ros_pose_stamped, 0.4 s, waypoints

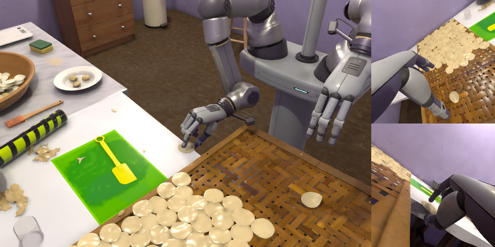R 608 -29 6, 65 -15 -74, 73 -16 67, 14, tips 17 25 137, 25 76 138, 5 36 98, -11 31 88. L 531 329 247, 0 0 -100, -100 -7 0, 106, tips 17 12 136, 28 -115 137, 5 -116 138, -18 -116 134. Camera 1158 532 710, -54 -56 -62, -71 71 -2
right_pose: {position: {x: 0.6079, y: -0.0288, z: 0.0065}, orientation: {x: 0.728, y: 0.585, z: 0.221, w: 0.280}}
right_gripper: {position: 0.0140}
right_thumb: {thumb_x: 0.0168, thumb_y: 0.0254, thumb_z: 0.1366}
right_index: {index_x: 0.0247, index_y: 0.0755, index_z: 0.1377}
right_middle: {middle_x: 0.0055, middle_y: 0.0363, middle_z: 0.0979}
right_ring: {ring_x: -0.0109, ring_y: 0.0308, ring_z: 0.0875}
left_pose: {position: {x: 0.5311, y: 0.3290, z: 0.2469}, orientation: {x: 0.733, y: -0.680, z: 0.000, w: 0.000}}
left_gripper: {position: 0.1056}
left_thumb: {thumb_x: 0.0165, thumb_y: 0.0121, thumb_z: 0.1357}
left_index: {index_x: 0.0284, index_y: -0.1149, index_z: 0.1373}
left_middle: {middle_x: 0.0055, middle_y: -0.1156, middle_z: 0.1378}
left_ring: {ring_x: -0.0176, ring_y: -0.1160, ring_z: 0.1338}

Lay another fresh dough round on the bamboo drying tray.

right_pose: {position: {x: 0.6097, y: -0.0276, z: 0.0070}, orientation: {x: 0.727, y: 0.584, z: 0.225, w: 0.283}}
right_gripper: {position: 0.0099}
right_thumb: {thumb_x: 0.0169, thumb_y: 0.0295, thumb_z: 0.1364}
right_index: {index_x: 0.0246, index_y: 0.0724, index_z: 0.1375}
right_middle: {middle_x: 0.0055, middle_y: 0.0359, middle_z: 0.0965}
right_ring: {ring_x: -0.0109, ring_y: 0.0312, ring_z: 0.0871}
left_pose: {position: {x: 0.5311, y: 0.3291, z: 0.2468}, orientation: {x: 0.733, y: -0.680, z: 0.000, w: 0.000}}
